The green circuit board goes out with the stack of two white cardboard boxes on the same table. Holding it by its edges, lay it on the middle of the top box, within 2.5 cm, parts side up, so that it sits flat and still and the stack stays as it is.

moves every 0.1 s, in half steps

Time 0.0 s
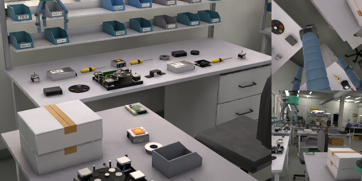C521 R407612725500600500551500414128e370484615

R500500500500500500496
R513502499
R531508498
R558518497500502500500
R578530496500502500495
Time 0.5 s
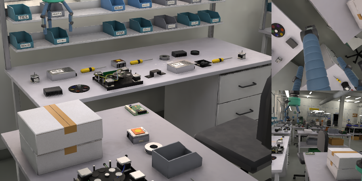C521 R415614725500600500550500414121e373485617

R593538496500502500500
R602544496
R605548495501502498500
R605552493501502498495
R601556493501502498500
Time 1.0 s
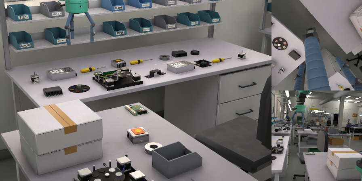C521 R441626724499600500549500413115e386494623

R598558494501502498497
R596562495501504498500
R597564496
R593568496
R591572496501502498496
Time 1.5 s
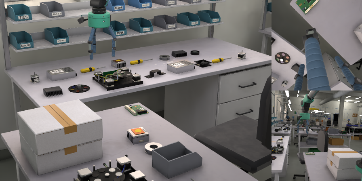C521 R466643723499600500547500412109e402507629

R589574495
R587578496501502498500
R582580496
R580582497502502496500
R578586496
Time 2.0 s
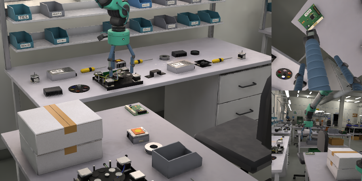C521 R488663722499600500546500411108e417524635

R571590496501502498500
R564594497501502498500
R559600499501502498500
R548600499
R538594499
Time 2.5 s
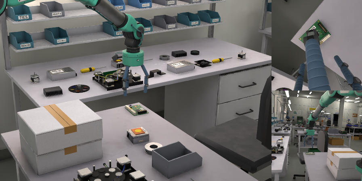C521 R503688721499600499544500410108e429546640

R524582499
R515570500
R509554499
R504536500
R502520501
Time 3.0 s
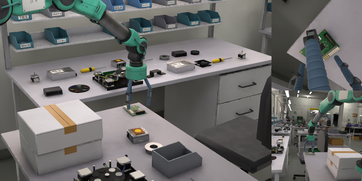C521 R506703721499600500544500410108e434559642

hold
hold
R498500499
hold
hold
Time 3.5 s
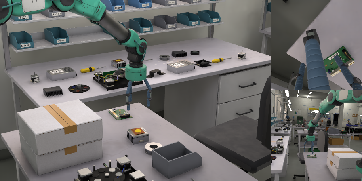C521 R506703721500600500544500410108e434560642

R500498500
R498496499
R490492493500502500500
R480486487
R466486479500502500500
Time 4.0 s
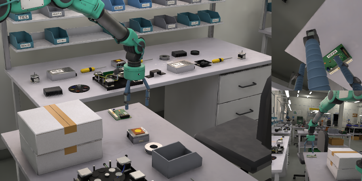C521 R503701719500600500544500410108e433556641

R454490471500502500500
R442496462
R439500461500502500500
R445504466
R455506474497502501500
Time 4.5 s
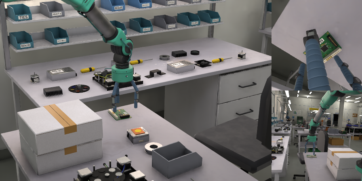C521 R490701710501600501542500409108e426544638

R471510481
R483512488499502502500
R492508494
hold
R500498500
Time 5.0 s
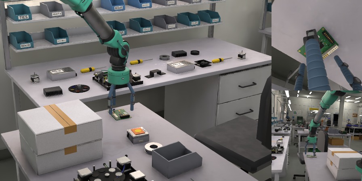C521 R486703708500600500541500409108e425542637

hold
hold
R500502500
R500510500
R500522500500498500500
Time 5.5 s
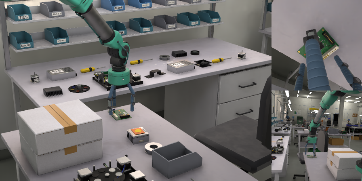C521 R486704708500600500541500409108e425543638

R500524500
R500520500
R500510500
R500506500
hold
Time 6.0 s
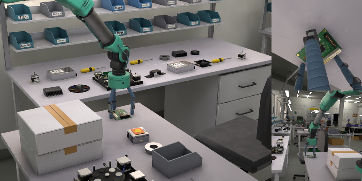C521 R486709708500600500542500409108e426546639

R500500500
R500500500500500500481
hold
hold
hold
hold
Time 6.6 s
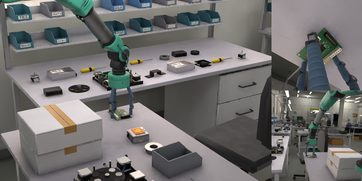C521 R486708708500600500542500409093e426546639

hold
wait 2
R500488500
R500470500
R500448500
R499436497
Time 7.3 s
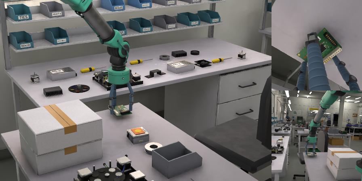C521 R486701708500600500542500409093e425542637

R494426489
R485416474
R473412456
R465412439
R459420428
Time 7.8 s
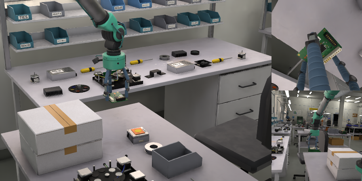C521 R481680698501600501542501409093e418523628

R453428421497500501500
R449438415
R447442410
R446450407
R445454405
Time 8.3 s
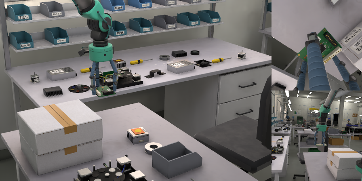C521 R468665676501600501542500409093e407502612

R443460404
R442464401
R442470401
R441476399
R441482399
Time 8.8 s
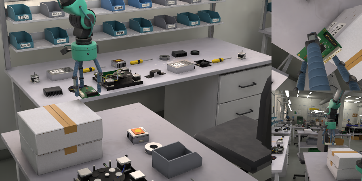C521 R453657651501600501542500409093e395487594

R441486399
R439494398
R441502399
R444512407
R451518416
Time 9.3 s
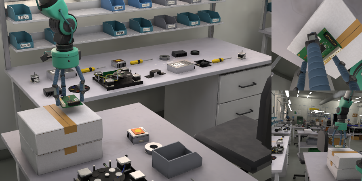C521 R439658626500600501542500409093e383479579

R461522433
R471524446
R481522463
R486518477
R492510488
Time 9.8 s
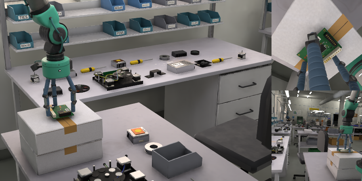C521 R433663615500600500542500409093e382479575

hold
hold
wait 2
R500502500
R500506500
R500510500
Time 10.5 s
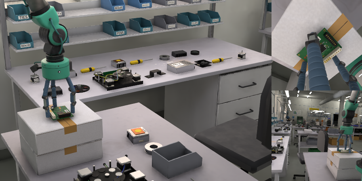C521 R433664615500600500542500409093e382479575

R500512500
R500512500
R500510500
R500514500
R500514500
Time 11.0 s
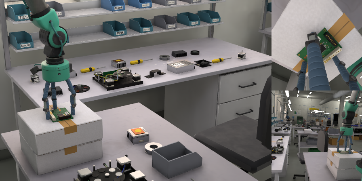C521 R433666615500600500542500409093e383480576

R500500500
hold
R500500500
hold
hold
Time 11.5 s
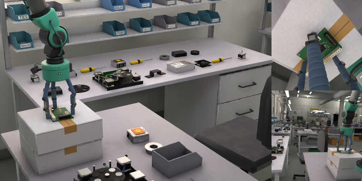C521 R433666615500600500542500409093e383480576

hold
R500498500500500500505
hold
hold
hold
R500500500500500500534
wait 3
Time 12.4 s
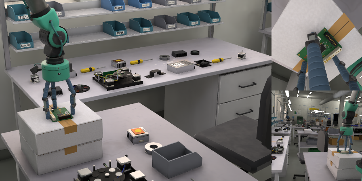C521 R432666615500600500542500409097e383480576

hold
hold
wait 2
R500498500
R500486500
R500470500
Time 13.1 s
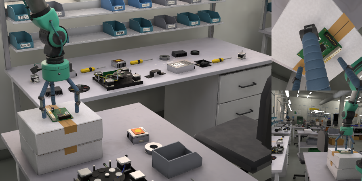C521 R433665615500600500542500409127e383480575

R500450500
R500436500
R500420500
R500414500
R500428500
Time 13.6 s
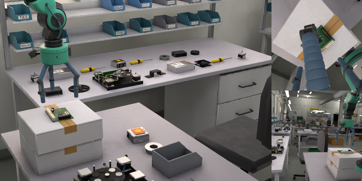C521 R433648615501600500542500409127e371472566

R500450500
R500474500
hold
hold
hold
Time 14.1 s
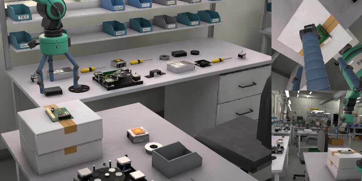C521 R433641615500600500542500409127e367470563

hold
hold
hold
hold
hold
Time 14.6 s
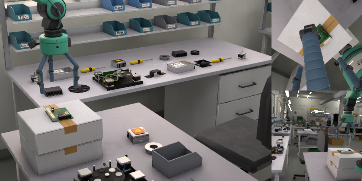C521 R433641615500600500542500409127e367470563

hold
hold
hold
hold
hold
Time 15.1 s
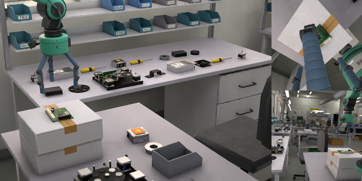C521 R433641615500600500542500409127e367470563

done
